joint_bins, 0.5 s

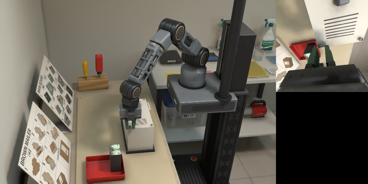R joints -41 42 88 1 49 -49, 449 343 984, 0 1 -100, -100 0 0, 20. Torso joints 592. Base. Camera 595 1575 1920, -12 -84 -52, -99 13 2

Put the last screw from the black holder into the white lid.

145 89 180 128 116 111 54 128 128 128 128
